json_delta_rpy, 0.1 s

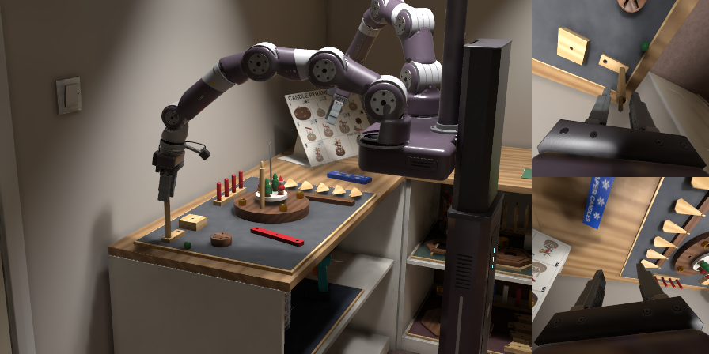R 436 -445 233, 31 15 -94, -44 90 0, 56. L 620 319 148, 16 4 -99, -26 97 0, 35. Base. Camera -410 1840 728, 42 -87 -28, -90 -43 0

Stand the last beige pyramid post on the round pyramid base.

{"left": {"position": {"x": -0.3, "y": -0.1, "z": -2.7}}}
